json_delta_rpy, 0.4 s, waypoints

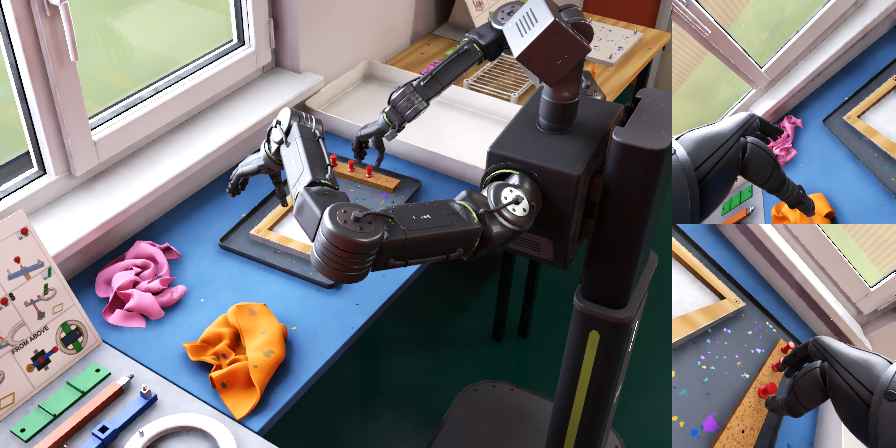R 536 -196 67, 0 0 -100, 100 0 0, 34, tips 12 16 105, 18 63 106, 3 63 105, -11 63 102, -23 65 91. L 518 264 256, 0 0 -100, -100 0 0, 81, tips 13 10 103, 18 -89 104, 3 -90 105, -11 -90 102, -24 -88 86. Base. Camera -282 1323 1193, 41 -68 -61, -86 -51 -1

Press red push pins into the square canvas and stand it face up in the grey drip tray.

{"right": {"position": {"x": -1.2, "y": 0.1, "z": -26.9}, "grip": 0.21, "thumb": {"thumb_x": 0.1, "thumb_y": 9.2, "thumb_z": 0.0}, "index": {"index_x": 0.0, "index_y": -11.4, "index_z": 0.0}, "middle": {"middle_x": 0.0, "middle_y": -8.7, "middle_z": 0.0}, "ring": {"ring_x": 0.0, "ring_y": -8.8, "ring_z": 0.0}, "little": {"little_x": 0.6, "little_y": -9.5, "little_z": 0.0}}, "left": {"position": {"x": -0.2, "y": 0.1, "z": -0.4}}, "base": {"forward": -0.1, "left": 0.0, "turn_left": 0.0}}
